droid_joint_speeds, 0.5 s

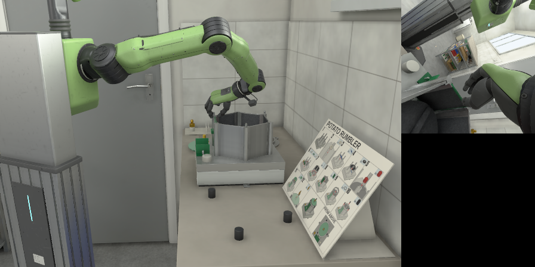R joints -42 113 82 74 14, 429 -381 1002, 42 40 -82, -45 87 19, 15, tips 15 31 125, 24 62 126, 7 62 126, -10 40 66. Torso joints 691. Base. Camera -870 -908 1360, 87 40 -30, 41 -91 -2

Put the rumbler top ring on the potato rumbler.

[0.07, 0.02, -0.04, 0.12, 0.07, 0.84, 0.000, 0.000, 0.000, 0.000, 0.000, 0.000, 0.000, 0.000, 0.000, 0.000, 0.000, 0.000, 0.000, 0.000, 0.000, 0.000]
